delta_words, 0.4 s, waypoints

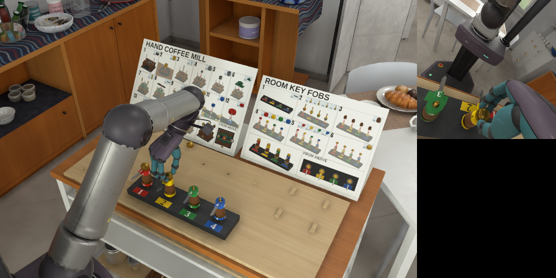R -132 836 910, 0 100 0, -74 0 -67, 18, tips 14 30 124, 24 62 125, 6 63 125, -10 41 64, -21 39 58. Base. Camera 1783, -1 61 79, 100 1 0

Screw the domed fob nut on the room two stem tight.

R left 1 near 1 cw 59 close 16t504525491i497486495m499487495r500500496l501501496 B500500500
